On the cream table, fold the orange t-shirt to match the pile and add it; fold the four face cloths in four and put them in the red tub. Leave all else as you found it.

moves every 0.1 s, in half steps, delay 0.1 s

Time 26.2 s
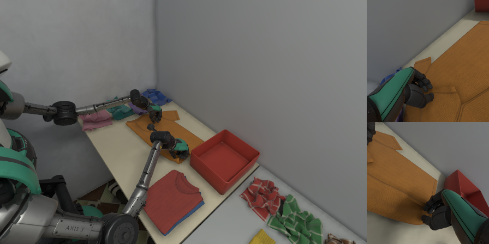C539 R505664393500600500575500566011t515534625i521560625m504560625r488561622l472563609e466632296 L473664455500600500425500434011t515466624i521440625m504440625r487440622l472438609e373628414

R511448526t500495500i500505500m500505500r500505500l500505500 L509450513t500505500i500495500m500495500r500495500l500495500
R507460519 L504462509
R503480510m500503500 L502478504m500497500
Ri500501500r500501500
hold
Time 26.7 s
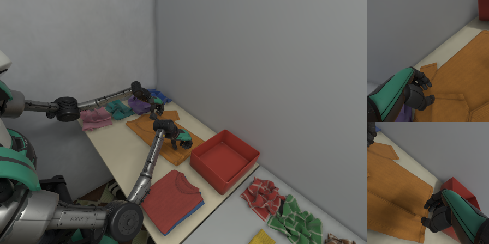C539 R507656398500600500575500566021t515529625i521565625m504565625r488566622l472568609e468628301 L474655458500600500425500434020t515471624i521435625m504435625r487435622l472433609e375624416

hold
B502499500
B507499500
R502500499 B515500500
B523500500
B530500500
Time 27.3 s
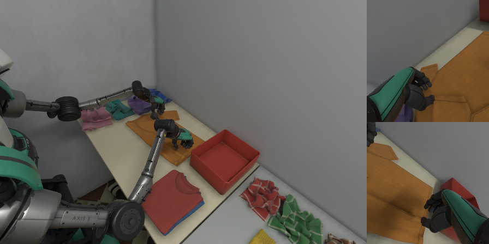C539 R509655399500600500575500566021t515529625i521565625m504565625r488566622l472568609e472628304 L477655459501600501425501434021t515471624i521435625m504435625r487435622l472433609e379624419

L504504503 B533499500
B535499500
B533499501
B530500501
B525500500
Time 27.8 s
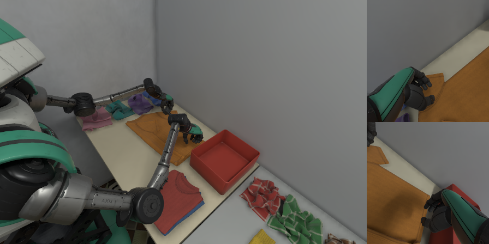C539 R522656411500600500575500566021t515529625i521565625m504565625r488566622l472568609e484628315 L489656471500600500425500434021t515471624i521435625m504435625r487435622l472433609e392624430

B519500500
B510500500
hold
R496494496
hold
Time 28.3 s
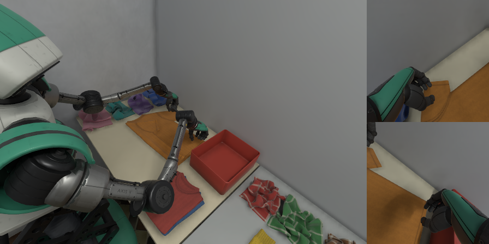C539 R527656415500600500575500566021t515529625i521565625m504565625r488566622l472568609e488628319 L494656475500600500425500434021t515471624i521435625m504435625r487435622l472433609e396624433

hold
hold
hold
hold
R502500504 L500500504500498500500t500501500r500499500l500499500
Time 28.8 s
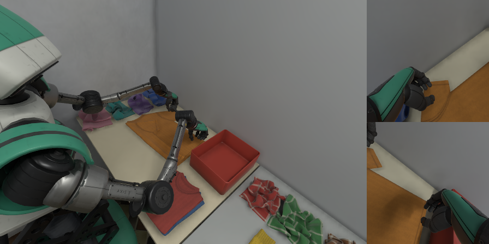C539 R527656415500600500575500566021t515529625i521565625m504565625r488566622l472568609e488628319 L494656475500600500425500434021t515471624i521435625m504435625r487435622l472433609e396624433

R510506511500498500500t500499500i500501500m500501500r500501500l500501500 L505506511t500502500i500498500m500498500r500498500l500498500
R516512519500494500500 L510512520500496500500
R523516524500492500500t500498500m500501500l500501500 L512516525500494500500t500503500i500498500m500498500r500498500l500498500
R525518528500492500500m500501500r500501500 L512518530500492500500m500498500
R525520528502492499500i500501500m500501500l500501500 L512520530500490500500i500498500r500498500l500498500
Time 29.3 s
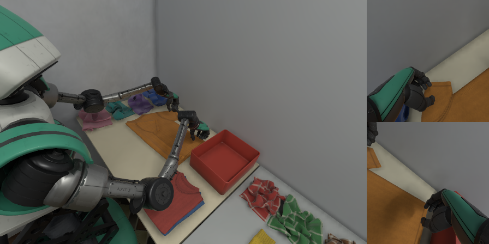C539 R530658419500600500572501569023t515528624i521566625m504566625r488566622l472568609e488627323 L496658479500600500427500432025t515473624i521433625m504433625r487433622l472431609e399621433

R522520522502494499500 L512520525500492500500
R518520518502494499500 L511520521500494500500
R513518512 L507518514502496499500
R506518508 L504518509502496499500
R504518504499498498500 L503518505
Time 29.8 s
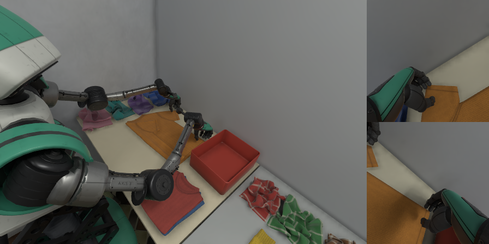C539 R535663424500600500569500573025t515527624i521567625m504567625r488567622l472569609e487625328 L499663485500600500431500428028t515474624i521431625m504432625r487431622l472429609e404617432

R504518504 L502516504
R504514503500498500500 L502514504
R503510501 L501510502500498500500
R500504500
hold
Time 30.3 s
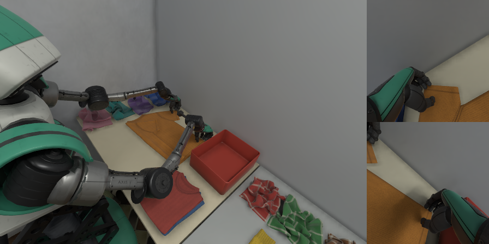C539 R536667425500600500568500573025t515527624i521567625m504567625r488567622l472569609e487625329 L499667486500600500432500427028t515474624i521431625m504432625r487431622l472429609e405616431

hold
R500500500
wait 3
R498498501
L498500501
hold
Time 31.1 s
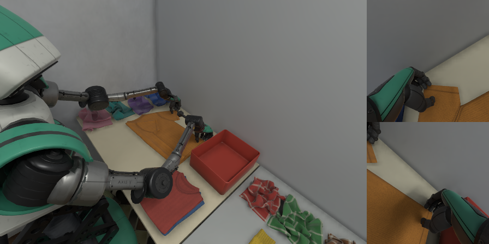C539 R536667425500600500568500573025t515527624i521567625m504567625r488567622l472569609e487625329 L499667486500600500432500426028t515474624i521431625m504432625r487431622l472429609e405616431

hold
L500498500
hold
R500500500 L500500500
R500502500 L500502500
R500504500 L500504500
R500506500 L500506500
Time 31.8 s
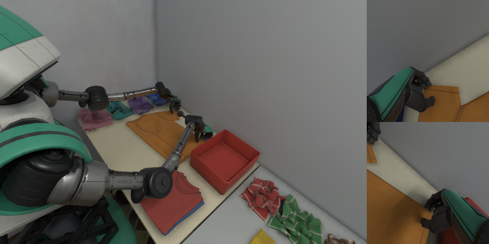C539 R536668425500600500568500573025t515527624i521567625m504567625r488567622l472569609e487625329 L499668486500600500432500426028t515474624i521431625m504432625r487431622l472429609e405616431

R500506500 L500506500
R499506498 L500506500
R499506498 L500504500
R500506500 L499504498
R500506500 L499506498
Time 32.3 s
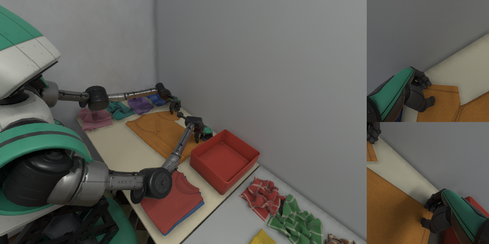C539 R536669425500600500568500573025t515527624i521567625m504567625r488567622l472569609e486626329 L499669486500600500432500426028t515474624i521431625m504432625r487431622l472429609e406616431

R500506500 L500506500
L500506500
R500506500 L500508500
Lt500501500
Lt501501500
Li499500500m500499500
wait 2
R499506498502500499500 L500508500502500499500
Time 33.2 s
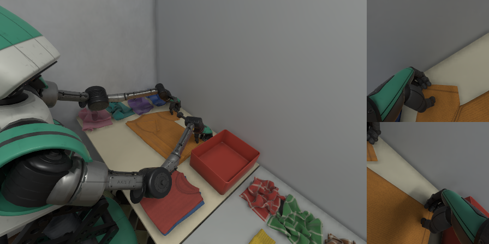C539 R536669425500600500568500573025t515527624i521567625m504567625r488567622l472569609e486626329 L499670486501600500432501427028t515475624i520432625m504432625r487431622l472429609e406616431

R499506498504500496500t501499500 L497508499504500496500
R499506498506500495500t501503500i500499500m500499500r500496500l500495500 L497506499504500496500t501497500i500501500m500501500r500504500l500504500
R499508498t501510498i500495499m500497499r500494500l500494500 L496508497t501486497i500507499m500504499r500506500l500506500
R499508498t502520494i499490497m500495498 L496508497502500499500t502473491i500514496m500507497
R498508496t504530488i499484495m500491497 Lt504464483i500520493m500511496r500504500
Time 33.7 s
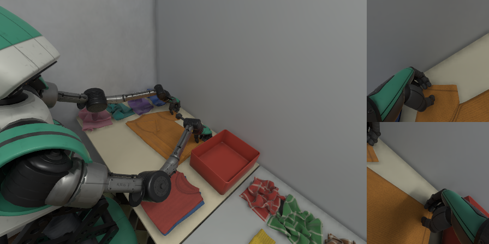C539 R536670425502600503568496573011t515536622i521562624m504564624r488562622l472564609e486628327 L499670485503600503432504427010t516462621i520439624m504435624r487436622l472434609e403620431

Rt504530485i499483494m500491497r500498500l500498500 L497504499t504472486i500516494m501510497r500503500l501503500
R498502496t503522488m500493498r500498500 L496504497t503480490r500503500l500503500
R498504496t503524487i499484494m501493498r500497500l500497500 L496504496t504481490i499515494m500504499r500503500l500504500
R498504496t503523488r500497500l501497500 L496506496t504482491i499517494m500504500r500504500l500504500
R498506496t504525486i500482493m501493498r500497500l501497500 Lt504481489i499519493m500504499r500504500l500504500
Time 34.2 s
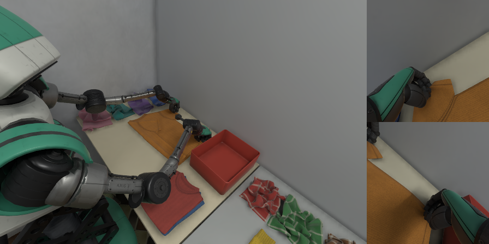C539 R535670424503600504568495573000t516546620i519560624m504558623r488558622l472560609e486628326 L498670485504600504432505427000t516451618i522440624m504445621r487441622l472439609e401621431

R497506495t504524487m500492498r500497500l500497500 L496508497m500504499
R497508495t504526485i500480492m500492497 L497508495t503479488i497521492m500505499r500503500l500503500
Rm500491496l500498500 L496508496
R496508497t503527484i498479492r500499500 L496508496r500502500l500502500
R496508496r500499500 L495510498t506479488i499522491m500505498r500502500l500502500
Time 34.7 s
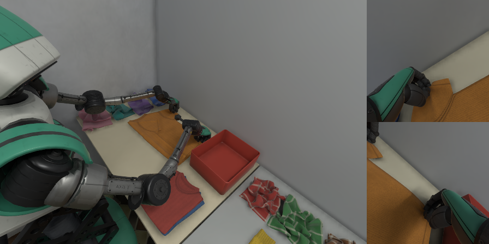C539 R535670424503600504568495573000t516546620i520560624m504557624r488555622l472557609e486629325 L497670484504600504432506427000t513449618i520441625m504447622r487445622l472443610e400623431

Rm500491497l500499500
Rt505528483i502478491r500499500 Lt505479488r500502500l500502500
Rm501491496r500499500l500499500 Li492515494m501506498r500502500l500502500
Rm501491496l500499500 Lt503493496i496505498m501504499r500502500
Rr500499500 Lt503494497i497507497l501502500
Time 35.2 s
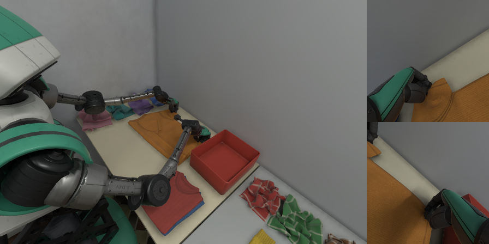C539 R534670423503600504568495573000t515545621i516559625m504556624r488554622l472556609e486629324 L497671484504600504432505427000t514435611i520455621m504450621r487448622l472446610e400623431

R500500500500500500500 L500500500t501525514i501491505m500496504r500503500l501503500
Lt502522514i501494505m500499504r500505500l500505500
L501502502t502521513m500500503
Lt502518510i500501501m501503501
R501502502 L500508500t502517509i499504499m501504500
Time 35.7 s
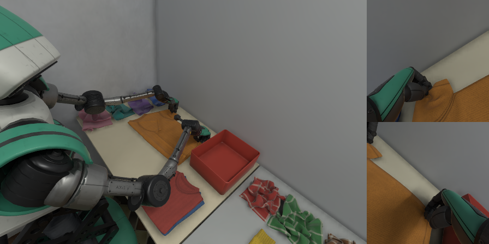C539 R534670423503600504568495573000t515545621i516559625m503556624r488553622l472555609e486629324 L497670484504600504432505427000t513437616i522448626m503450625r487453622l472451610e400623431

hold
hold
Lt503506502i498511496m501506497
Rt506529483 Lt504492494i497519492m502510495
Lt506483487i496525488m502513493
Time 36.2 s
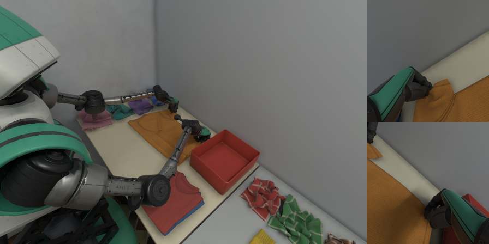C539 R534670423503600504568495573000t515545621i516559625m503556624r488553622l472555609e486629324 L497670484504600504432505427000t514437616i523449626m504451626r487453622l472452610e400623431

Ri503478491 Lt505484488i496524488
Rl500499500 Lt505485489
Rt504529483i500477490m501491496r500499500
Ri493484493m501490496r500498500l500498500 Li497521489
Rt503513492i495491496 Lm502510494
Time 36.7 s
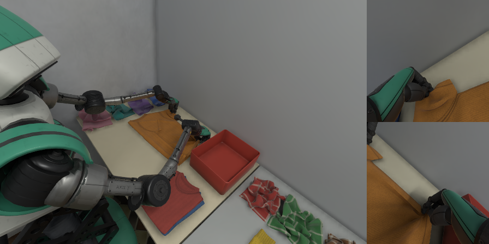C539 R534670423503600504568495573000t515562613i523547621m504550622r488552622l472554609e486629324 L497670484504600504432505427000t513436615i522452625m503454625r487453622l472452610e400623431

Ri497490496
Ri497489495m501495498r500499500l500499500
Ri497488494r500499500
Rt504511493i497488494m501494498l500499500
Rr500499500
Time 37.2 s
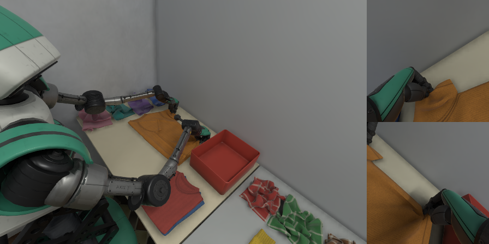C539 R534670423503600504568495573000t515563613i522547622m504550623r488551622l472552609e486629324 L497670484504600504432505427000t513436615i521453624m503454624r487453622l472452610e400623431

hold
Rt505511493
Ri499487494l501499500
Rm501493496
Ri499487493r500499500
Rt506511492i499486493
hold
Ri499487493
Rt505511493
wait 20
Rt505505497i499491496m501495498 Lt506492495i498516492m502507496
R501502502t504499501i499495498m501497499 L500506500t505498499i498512494m502505497
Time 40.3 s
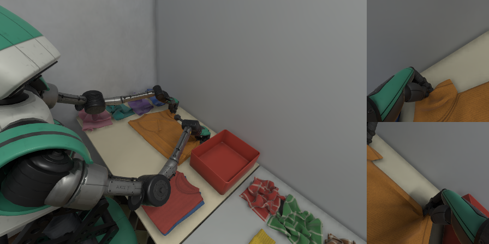C539 R534670423503600504568495573000t514564613i521547622m504550623r488549622l473551609e486629324 L497670484504600504432505427000t513436615i521453624m503454624r487453622l472452610e400623431

R504504503498500501500t503496503i500496499m501498499r500501500l500501500 L501506502t504501501i498509496m501504498r500498500l500498500
R504504503t502488506i500501500m501500500r500503500l499503500 L504506503t501509505i499503498m500500499r500497500l500497500
R504504504t501474510i500510502m500507501r500510500l498509500 L504504504499500503500t500523509i500494501m500491502r500491500l500492500
R504504504498500501500t501473511i500509503m500506502r500505500l500505500 L505504506497500504500t501528510i500492501m499488503r500491500l499489500
R507504505497500504500t501471510i501514503m500511502r500508500l501506500 L508504507t501526509i500489502m499488502l500492500
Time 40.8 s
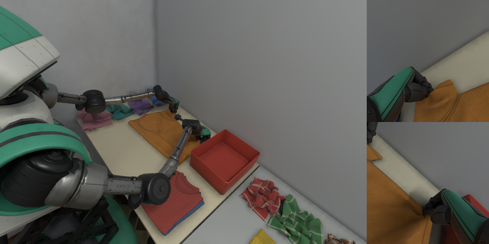C539 R535670424503600503568496574000t514562614i521549622m504551623r488555622l472557609e486628326 L498670485503600503432504427000t514437615i522453623m504453623r487448622l472446609e402620431

R507504505i500516504m500512503l501505500 L509504509496500502500t501529510i499484502m500488502r500494500
R507504505496500502500t501471510i500520504m500516503r500506500l500507500 L509502509t501528510i499482503m500484503l501498500
R507502505t501471511i499523505m500516504 L508502507497500504500t501531511i500477504m501483504r500495500l500495500
R504502504496500502500t501469511i499526505m501519504r500504500l500504500 L508500507i498475505m501479505l500496500
R504504504i499529504m501519503 L507502505t501532512i499470505m501476505r500496500l500495500
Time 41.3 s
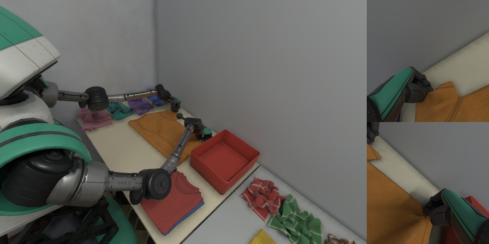C539 R536670425501600501568499574000t514561613i521551622m503557623r488562622l472565609e486626329 L500671487500600501432501427000t514436612i521451621m504447621r487439622l472437610e407615430

R504504504t501468511i498532504m502519503r500503500l500503500 L504502504498500501500t501534512i498468505m502476504r500497500
Rt501467510i497533502m503519502r500504500l500504500 Lt500535512i500476505m503472503r500493500l500493500
R503508501t501488502i497518500m502509501 L502504504i500480505m504474503
Rt501492501i499509500m501504501 Lt502525505m503484501
R500506500t501504500i502498500m499499500r500505500l500505500 Lt502510502m501494502
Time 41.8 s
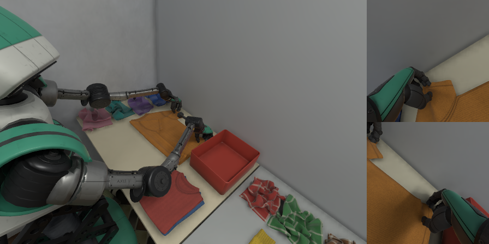C539 R537669426501600501568499574038t515530624i518586625m506579626r488567622l472569609e486625330 L501670487500600500432500427028t514468623i521431625m507419625r487431622l472429610e409612430

Rt501511498i502489499m498495499 L500508500t501499501m499492500r500498500l500498500
Rt501515497i502486499m499493499 Lt501490499i500501500m497500500
Lt501486497i500504499m497503499
Lt501487497i500505499m498506500
Rt500503499i500497500m500498500r500499500l500499500 Lt501492498
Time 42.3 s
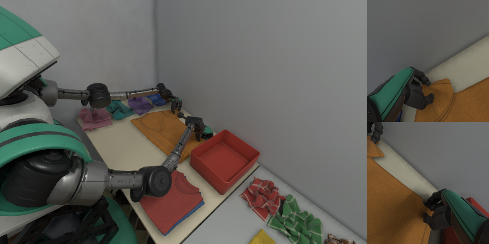C539 R537670426501600500568499574015t516543621i521573625m504573625r488572622l472574609e486625330 L501670488501600500432501427022t516463622i521433625m504418625r487429622l472427610e409612430

Rt500502500m500498500r500498500l500498500 Lm500503500
Rt500501500 Lt500501500r500501500l500501500
Rt500499501r500498500l500498500 Lt500503501r500502500
Rt500498501i500501500 Lt499505502i500499501
Rt500496502 Lt499505502i500498501m500500501
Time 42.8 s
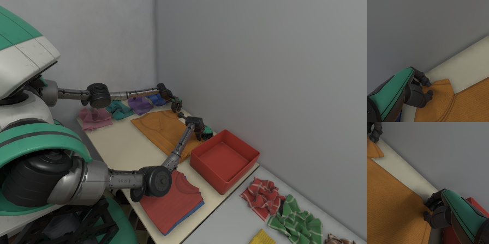C539 R537670426501600500568499574012t516544621i521571625m505571624r488569622l472572609e486626330 L501670488501600500432501427016t516460622i521436624m504421624r487430622l472428610e409612430

Rt500495502i500502501r500499500l500499500 Lt499505502i500497501m500499501
Lt500503501i500498501m500500501l500501500
Rt499495501i500502500 Lr500501500
Rr500499500l500499500 Lt500502500
Rt499496501 Ll501501500
R500504500498500501500
Rt500501500i500498500m500499500 Lt500497500i501500500m500501500
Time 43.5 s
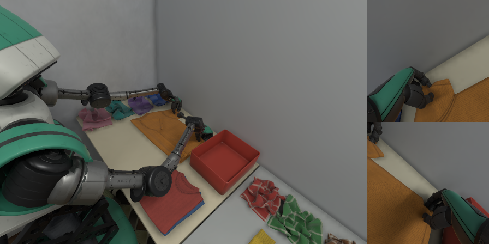C539 R537670426500600500568500574017t515540623i521574625m505571625r488568622l472570609e486625330 L501670487501600500432501427021t515464623i521436625m504421625r487432622l473429610e409612430

R500506500t501507498i500495500m500498500 L497506499t501492498i500502499m500502499
Rt501512496i500492499m500496500 Lt501490497i500504499m500503500
Lt501493498i500503499
Ri500495499 L499506498t501493497i500504499m500503500
Rt500504499i500497500m500498500r500498500l501498500 L496506497t500494498i500504499m500503500r500501500l500501500
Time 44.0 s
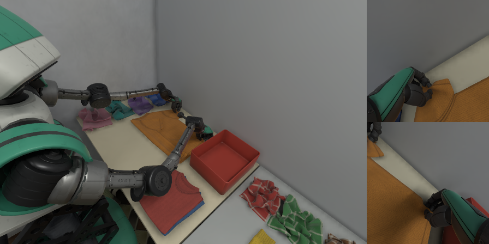C539 R537670426500600500568500574001t516550619i521567624m505567624r488568622l472570609e486625331 L501670488500600500432500427009t516455621i521439624m504424625r487432622l473430610e409612430

R498506496 Lt500494498
Ri500497499
Rt501504499i500496499m500498500r500498500l500498500 Lt501495498i500504499m500501500r500501500l500501500
Lt501495498i500505499m500502500r500502500l500502500
L497508499
Lt500494498
R497506499t500504498i499495499m500498500l500499500
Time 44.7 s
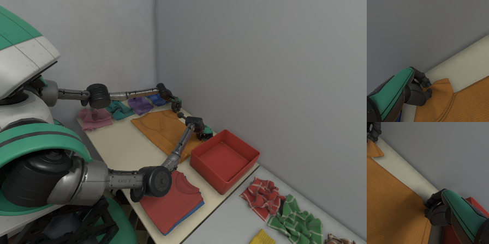C539 R537670426500600500568500574000t516551620i521566624m505565624r488564622l473567609e486626330 L500670487501600500432501427005t516453621i521439624m504428624r487434622l473432610e409613430

L497506499i499506499
Rr500499500 L496506497m500501500r500501500l500501500
R499508498i500495499 Lt501494497
L497508499t501493497i500507498m500501500
Lm500501500r500501500l500501500
R499506498
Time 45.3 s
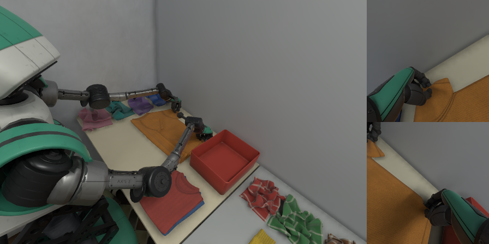C539 R537670426501600500568500574000t516551620i521566625m505564624r488564622l472566609e486626330 L500670487501600500432501427004t516453621i521439625m504429624r487436622l473434610e408614430

hold
R499508498 L497506499
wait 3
R499506498 L497502499
R498502496499502503500 L497500499
R498498496499504503500 L496492497501504502500
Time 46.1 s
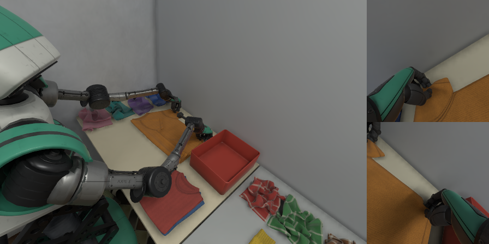C539 R536670426500600500568500573000t516551620i521566625m505564624r488564622l472566609e486626330 L500670487500600500432500427004t516453621i521439625m504429624r487436622l473434610e408614430

R498492496498506501500t501505498 L496484496501506502500
R498486496500506500500 L493478495500506500500
R498480496500506500500m500498499 L493474495500506500500
R497480495500508500500l500499500 L493474495500508500500
R498480496500508500500 L494474492498508501500
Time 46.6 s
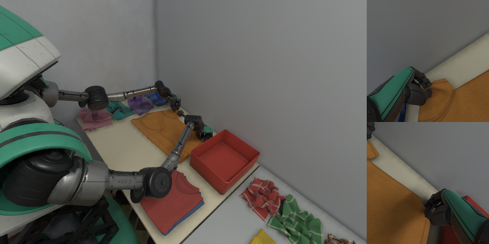C539 R536666425500600500572500570000t516551620i521566625m504564624r488564622l472566609e486626329 L499665486500600501428500430004t516453621i521439625m504429624r487436622l473434610e404617432

R498484496500508500500 L495476494498506501500
R499484498 L496478496500506500500
R499488498500504500500 L496484497
R499492498 L496490497
R499496498 L499494498
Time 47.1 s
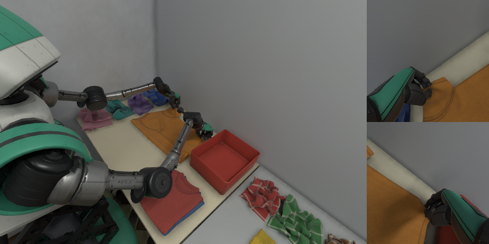C539 R536663424500600500575500566000t516551620i521566625m504564624r488564622l472565609e486626329 L497660484500600500425500434004t516453621i521439625m504429624r487436622l473434610e402618433

hold
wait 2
L499500498500502500500
hold
hold
R497498499 L496492497
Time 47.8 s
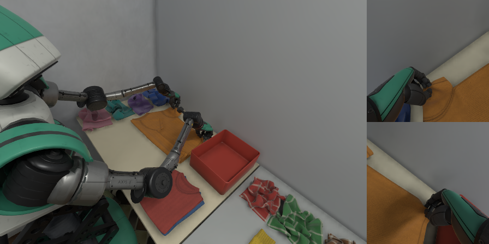C539 R536663424500600500575500566000t516551620i521566625m504564624r488564622l472565609e487625329 L497660484499600500425500434004t516453621i521439625m504429624r487436622l473434610e402618433

R496498497 L490484494500498500500
R492496493500498500500 L482474487500496500500
R488494490500496500500 L474466479
R487492488500496500500 L471462474499498498500
R487494488 L469464473499498498500
